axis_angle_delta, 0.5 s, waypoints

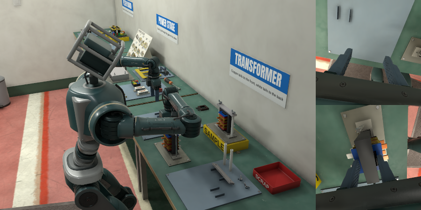R 386 -5 935, 0 0 -100, -100 -1 0, 37. L 406 296 997, 0 0 -100, 0 -100 0, 67. Base. Camera -149 -1358 1776, 29 85 -43, 94 -34 -4

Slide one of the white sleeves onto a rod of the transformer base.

right position: 0.1 -0.1 1.6; rotation: -0.85 -0.49 0.21 0.1; gripper: 3.7
left position: 0.0 0.0 0.0
base: 0.0 0.0 0.0
